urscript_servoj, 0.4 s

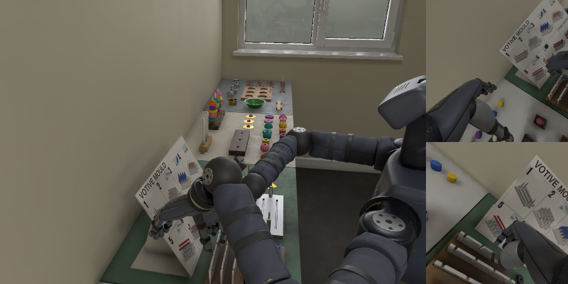R joints 90 -4 -93 86 54 -75 75, 507 181 85, 0 0 -100, 93 36 0, 5, tips 15 32 124, 15 62 126, 6 43 74, -10 40 66, -21 39 59. L joints 93 85 -59 116 86 -88 30, 450 400 276, 0 0 -100, -100 0 0, 96, tips 15 12 123, 21 -106 124, 4 -106 125, -13 -107 122, -28 -104 102. Torso joints 602. Base. Camera 42 937 813, 48 -78 -41, -85 -52 -1
servoj([1.5634, -0.0737, -1.6298, 1.5048, 0.9481, -1.3077, 1.3097]) # right
rq_move(241) # right
set_thumb([0.015, 0.032, 0.124]) # right
set_index([0.015, 0.062, 0.126]) # right
set_middle([0.006, 0.043, 0.074]) # right
set_ring([-0.010, 0.040, 0.066]) # right
set_little([-0.021, 0.039, 0.059]) # right
servoj([1.6154, 1.4845, -1.0375, 2.0212, 1.4985, -1.5333, 0.5246]) # left
rq_move(0) # left
set_thumb([0.015, 0.012, 0.123]) # left
set_index([0.021, -0.106, 0.124]) # left
set_middle([0.004, -0.106, 0.125]) # left
set_ring([-0.013, -0.107, 0.122]) # left
set_little([-0.028, -0.104, 0.102]) # left
set_torso([0.602])
set_base([0.000, 0.000, 0.0000])

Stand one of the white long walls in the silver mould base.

servoj([1.5507, -0.0731, -1.6315, 1.5047, 0.9341, -1.3047, 1.3084]) # right
rq_move(240) # right
set_index([0.016, 0.062, 0.125]) # right
set_middle([0.006, 0.043, 0.075]) # right
set_ring([-0.010, 0.040, 0.067]) # right
servoj([1.6131, 1.4869, -1.0393, 2.0236, 1.4978, -1.5288, 0.5251]) # left
set_torso([0.604])
